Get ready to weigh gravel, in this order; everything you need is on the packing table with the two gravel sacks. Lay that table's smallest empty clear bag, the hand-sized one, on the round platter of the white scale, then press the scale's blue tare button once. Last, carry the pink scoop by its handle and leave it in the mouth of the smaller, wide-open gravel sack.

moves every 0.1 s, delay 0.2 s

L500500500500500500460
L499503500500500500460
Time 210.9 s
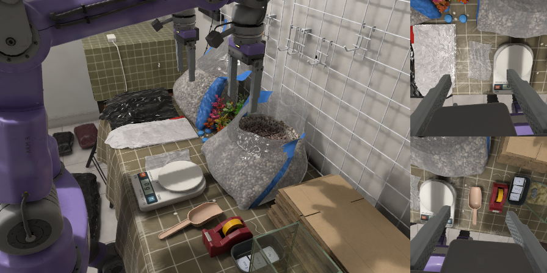C534 R521586411500600500545500411080e431530361 L485598479500600500545500410080e389530438

L497508499500501500460
L494518497500502500460
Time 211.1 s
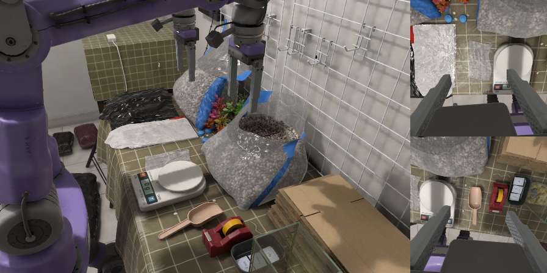C534 R521586411500600500545500411080e431530361 L485598479500600500545500410078e389530438

L491529496500502500470
L488537495500503500500
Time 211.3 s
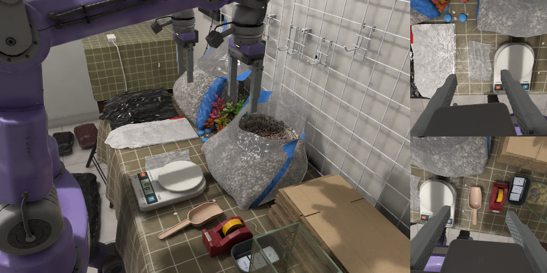C534 R521586411500600500545500411080e431530361 L484602478500600500543500410049e388530437

L487543494500504500500
L486546493500504500500
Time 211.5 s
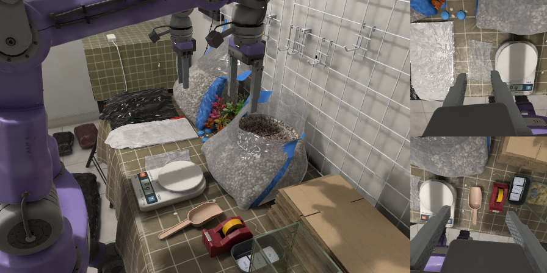C534 R521586411500600500545500411080e431530361 L481610477500600500541500409033e387529437

L485546493500504500500
L485545493500504500500
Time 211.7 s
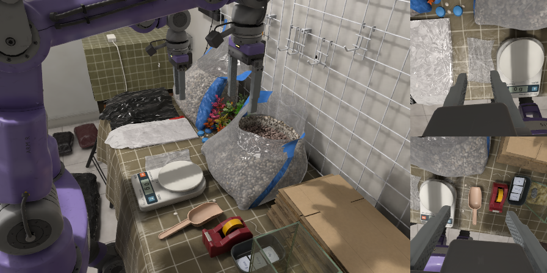C534 R521586411500600500545500411080e431530361 L477623475500600500538500407033e386529436

L486546494500504500500
L487546494500504501500
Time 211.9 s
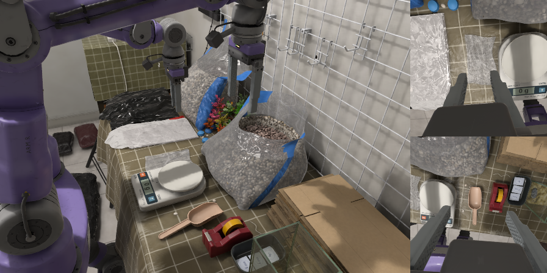C534 R521586411500600500545500411080e431530361 L475630474500600500536500407033e386529437

L487546494500504501500
L489547495500504500500
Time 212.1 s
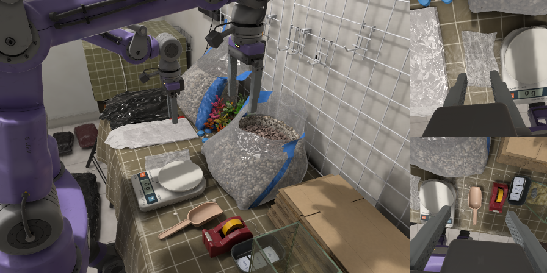C534 R521586411500600500545500411080e431530361 L471643472500600500532500405033e389530438

L491547496500503500500
L494545498
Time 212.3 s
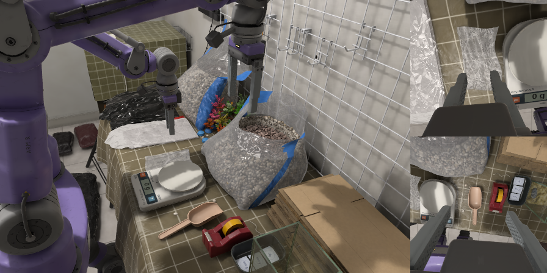C534 R521586411500600500545500411080e431530361 L469651472500600500530500405033e393531439

L497541499
L499531499
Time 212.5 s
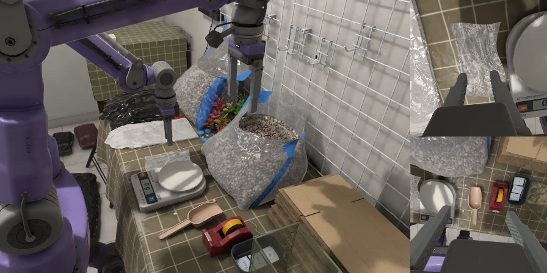C534 R521586411500600500545500411080e431530361 L467663471500600500529500404033e400533442

L499520499
L500510500
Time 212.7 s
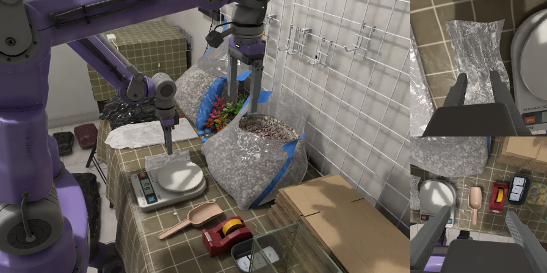C534 R521586411500600500545500411080e431530361 L467669471500600500529500404033e406535445

hold
L500500500
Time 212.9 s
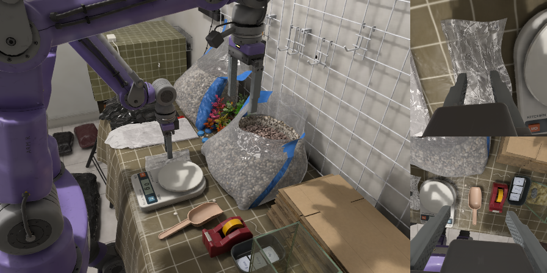C534 R521586411500600500545500411080e431530361 L467671471500600500529500404033e408536446

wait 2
L500504500
L500510500
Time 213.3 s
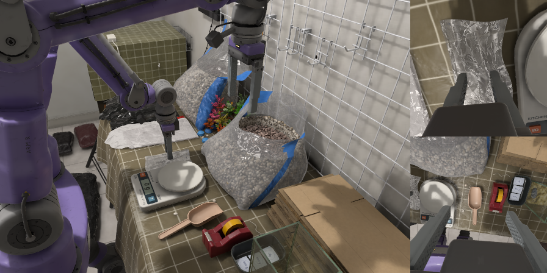C534 R521586411500600500545500411080e431530361 L467671471500600500529500404033e408536446

L500512500
L500511500
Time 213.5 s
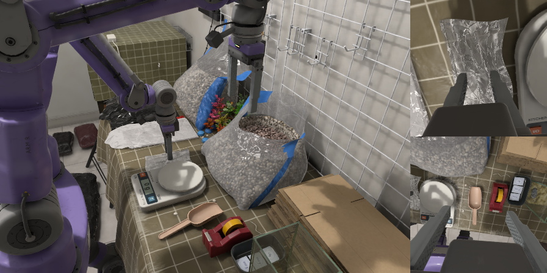C534 R521586411500600500545500411080e431530361 L467673471500600500529500404033e410537447

L500509500
L500505500
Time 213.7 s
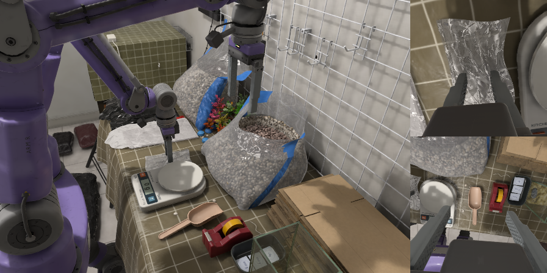C534 R521586411500600500545500411080e431530361 L467676471500600500529500404033e412539448

L500502500500500500467
hold
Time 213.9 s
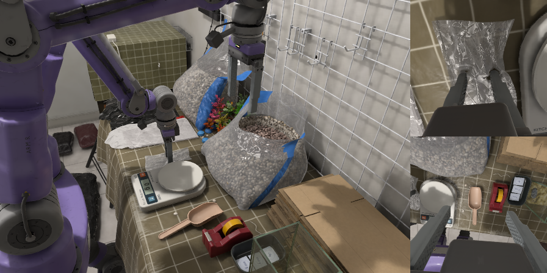C534 R521586411500600500545500411080e431530361 L467676471500600500529500404033e413539448

hold
hold
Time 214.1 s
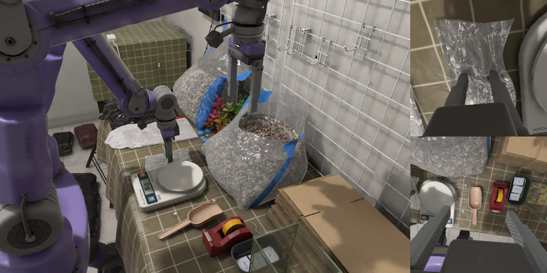C534 R521586411500600500545500411080e431530361 L467676471500600500529500404009e413539448

hold
hold
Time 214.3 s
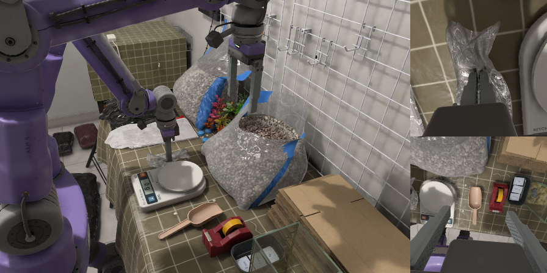C534 R521586411500600500545500411080e431530361 L467676471500600500529500404002e413539448

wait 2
L501496501
L501487501
L501469500
L502450497
L507436485
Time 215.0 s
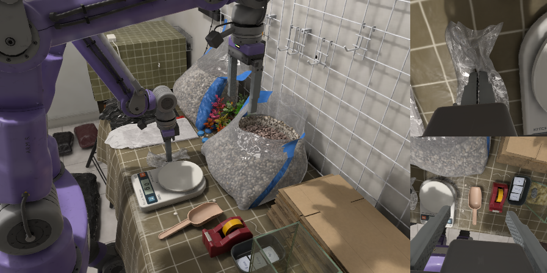C534 R521586411500600500545500411080e431530361 L467676471500600500529500404002e413539448

L514426468
L522425448
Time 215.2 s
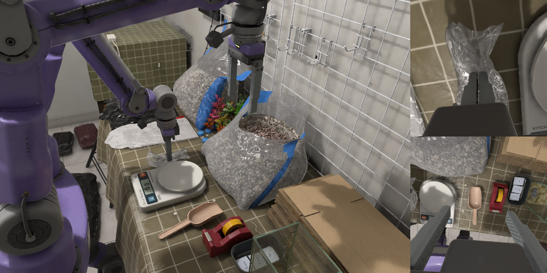C534 R521586411500600500545500410080e431530361 L467675471500600500529500404002e412538447

R499500500 L499501500500501500500
hold
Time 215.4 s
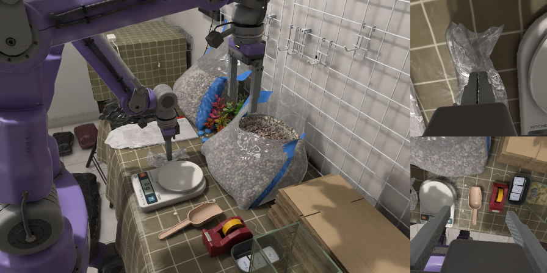C534 R521586411500600500545500410080e431531361 L468675470499600501531501405002e411538447

hold
hold
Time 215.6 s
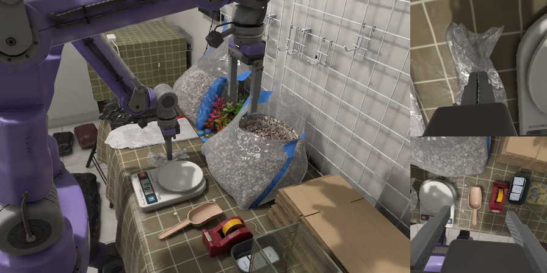C534 R521586411500600500545500410080e431531361 L468674470499600501531501405002e411538447

hold
R500501498 L499501502
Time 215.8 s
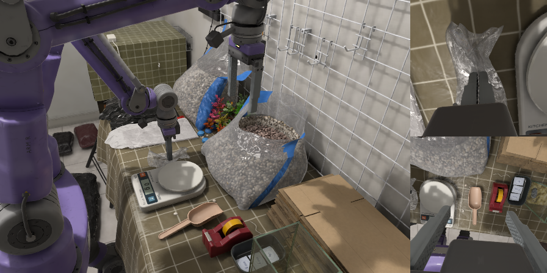C534 R521586411500600500545500411080e431530361 L468675470500600501529501404002e412538447

L500498501
L500495501
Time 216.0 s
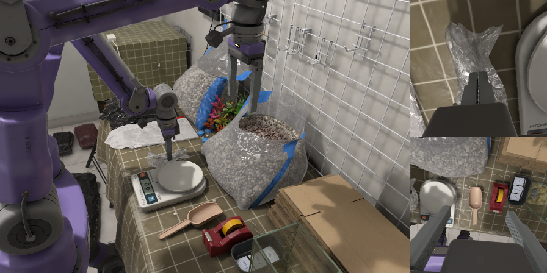C534 R521586411500600500545500411080e431530361 L467675470499600501529501404002e412538447

L499494501
L499493501
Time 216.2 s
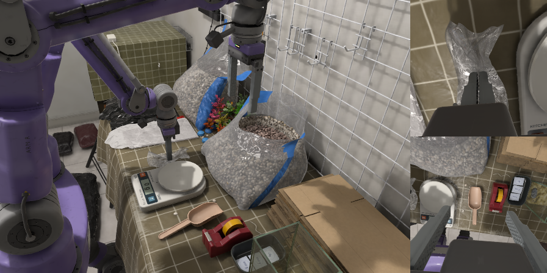C534 R521586411500600500545500411080e431530361 L468674470499600500529501404002e411538447

L499491501
L499490501
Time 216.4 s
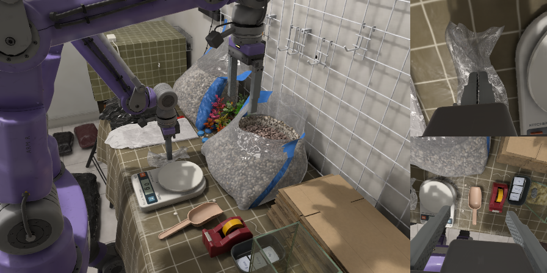C534 R521586411500600500545500411080e431530361 L468674470499600500529500404002e411538447

L499500500500500500500
hold
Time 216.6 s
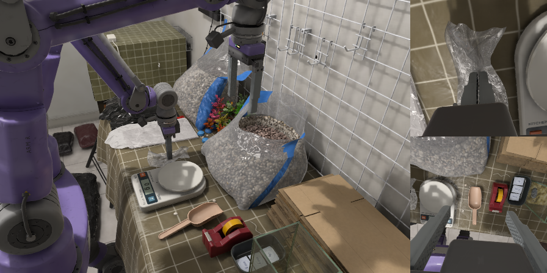C534 R521586411500600500545500411080e431530361 L468673470499600500529500404002e410537447

hold
hold
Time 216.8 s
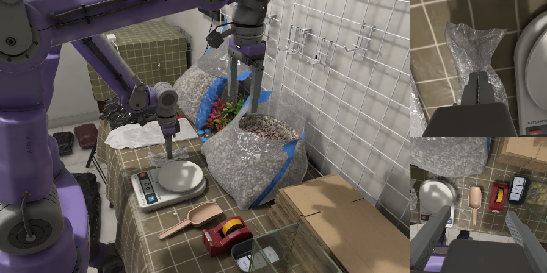C534 R521586411500600500545500411080e431530361 L468673470499600500529500404002e410537447

hold
hold
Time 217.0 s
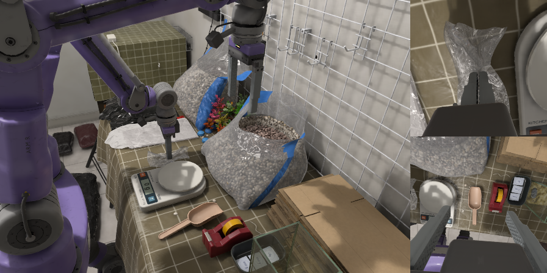C534 R521586411500600500545500411080e431530361 L467673470499600500529500404002e410537447

hold
hold
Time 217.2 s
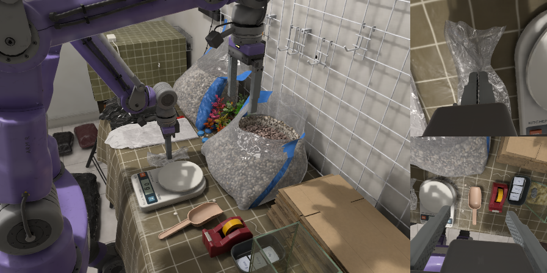C534 R521586411500600500545500411080e431530361 L467673470499600500529500404002e410538447

hold
L500500501500500500507
L500498501
L500496500
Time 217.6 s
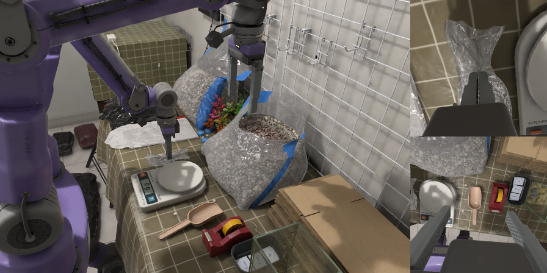C534 R521586411500600500545500411080e431530361 L467673470499600500529500404002e410538447

L500494500
L500494500
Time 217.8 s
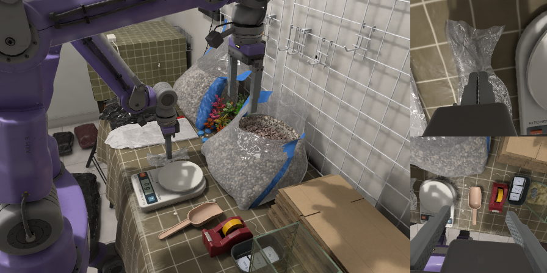C534 R521586411500600500545500411080e431530361 L467673470499600500529500404002e410537446

L500494500
L500495500
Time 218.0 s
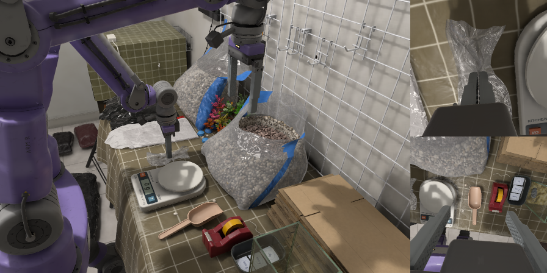C534 R521586411500600500545500411080e431530361 L467671470499600500529500404002e408537446

L500495500
L500495500
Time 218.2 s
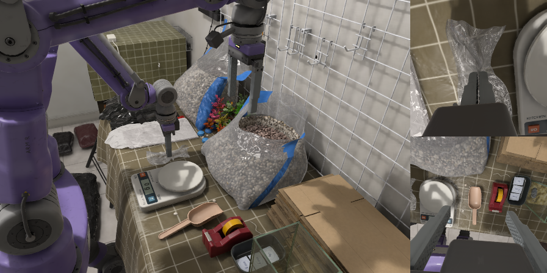C534 R521586411500600500545500411080e431530361 L467670470499600500529500404002e407536446

L500496500
hold
